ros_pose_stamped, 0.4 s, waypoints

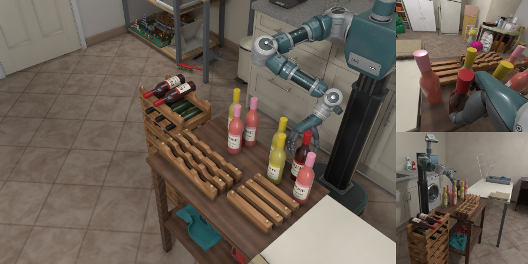R 469 53 155, 29 37 -88, 79 -61 0, 73, tips 16 3 124, 21 91 125, 4 91 126, -13 92 121, -28 93 108. Base. Camera 1415 558 1146, -48 -57 -67, -76 65 -1
pose: {position: {x: 0.4686, y: 0.0533, z: 0.1547}, orientation: {x: -0.870, y: -0.430, z: -0.217, w: 0.105}}
gripper: {position: 0.0731}
thumb: {thumb_x: 0.0156, thumb_y: 0.0029, thumb_z: 0.1245}
index: {index_x: 0.0212, index_y: 0.0910, index_z: 0.1251}
middle: {middle_x: 0.0037, middle_y: 0.0911, middle_z: 0.1255}
ring: {ring_x: -0.0129, ring_y: 0.0917, ring_z: 0.1212}
little: {little_x: -0.0277, little_y: 0.0930, little_z: 0.1078}
base: {forward: 0.0000, left: 0.0000, turn_left: 0.000}

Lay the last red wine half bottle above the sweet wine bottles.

pose: {position: {x: 0.4685, y: 0.0529, z: 0.1415}, orientation: {x: -0.871, y: -0.429, z: -0.215, w: 0.109}}
thumb: {thumb_x: 0.0154, thumb_y: 0.0039, thumb_z: 0.1245}
index: {index_x: 0.0212, index_y: 0.0912, index_z: 0.1251}
middle: {middle_x: 0.0045, middle_y: 0.0899, middle_z: 0.1255}
ring: {ring_x: -0.0129, ring_y: 0.0919, ring_z: 0.1212}
little: {little_x: -0.0277, little_y: 0.0934, little_z: 0.1078}
base: {forward: 0.0001, left: -0.0001, turn_left: 0.000}
